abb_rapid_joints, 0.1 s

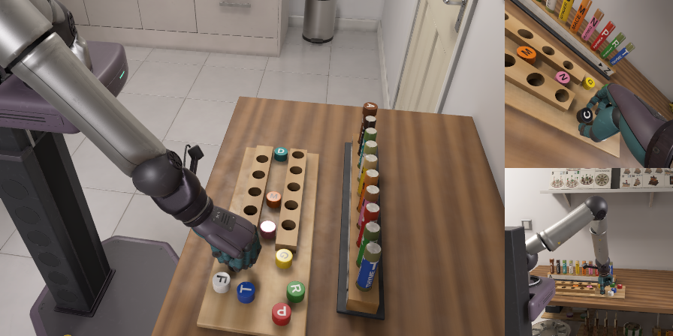R joints 69 58 35 104 23 0 -77, 491 -264 31, 0 0 -100, 100 -1 0, 21, tips 15 22 124, 15 71 125, 6 43 74, -10 40 66, -21 39 59. Torso joints 776. Base. Camera 613 -753 685, -14 74 -65, 98 18 -1
MoveAbsJ [68.8,57.5,35.1,104.2,23.0,-0.3,-76.6], vmax, fine, tool0;
g_MoveTo 20.6;
Set_thumb [15.1,21.9,124.1];
Set_index [15.3,71.4,125.5];
Set_middle [6.1,43.5,74.2];
Set_ring [-10.1,40.1,65.8];
Set_little [-21.1,39.2,59.3];
Set_torso [776.1];
Set_base [0.0,0.0,0.0];

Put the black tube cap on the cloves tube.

MoveAbsJ [68.9,58.2,35.3,104.0,22.7,-0.7,-76.8], vmax, fine, tool0;
g_MoveTo 15.6;
Set_thumb [15.1,24.5,124.1];
Set_index [15.3,66.3,125.5];
Set_middle [6.0,43.8,73.9];
Set_ring [-10.2,40.2,65.7];
Set_little [-20.8,39.1,59.4];
Set_base [0.1,0.0,0.0];
